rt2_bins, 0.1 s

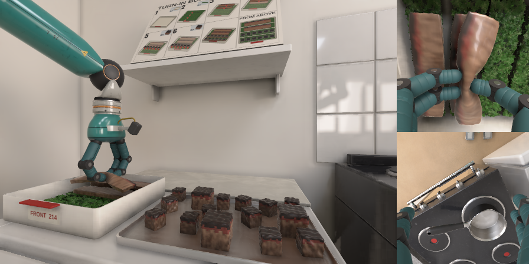R 389 -204 1169, 0 0 -100, 0 100 0, 126, tips 0 -75 146, 12 74 147, -12 74 147. L 320 521 899, 0 0 -100, -89 -46 0, 9, tips 0 17 129, 12 -10 131, -12 -10 131. Base. Head 46 0. Camera 162 65 1007, 70 72 0, 72 -70 0

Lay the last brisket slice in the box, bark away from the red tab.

0 128 128 128 128 128 128 0 128 128 128 128 128 128 128 128 128 128 128 125 128 128 128 237 128 130 129 128 126 129 128 126 128 128 128 128 128 128
